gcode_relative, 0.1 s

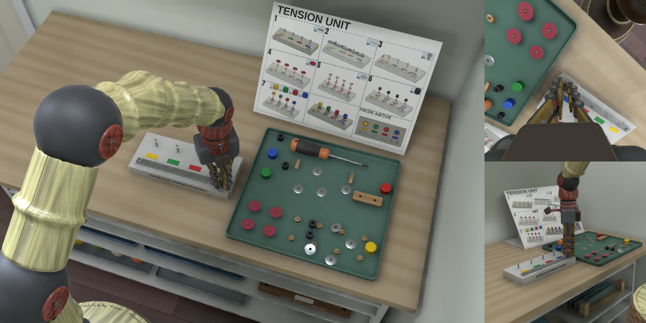R 545 79 53, 0 0 -100, -83 55 0, 8. Camera 35 -401 1153, 44 35 -83, 60 -80 -3

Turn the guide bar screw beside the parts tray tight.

G91 G1 X-1.0 Y1.1 Z0.0 A0.0 B-0.1 C-11.4 S5.1
